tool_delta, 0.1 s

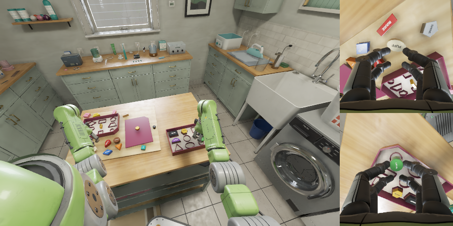R 176 677 459, 1 100 0, -65 1 -76, 25, tips 18 -20 146, 18 21 146, -18 14 145, -18 -14 145. L -495 665 421, -1 100 0, -94 0 33, 26, tips 19 21 146, 18 -21 146, -18 -20 146, -18 21 146. Base. Head 15 45. Camera 741, -1 71 71, 100 2 0

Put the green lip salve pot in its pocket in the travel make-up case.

R500500506500500500485t500505498i500492498m500500500r500501500 L500500500500500500499t500500500i500500500m500500500r500500500 B500500500
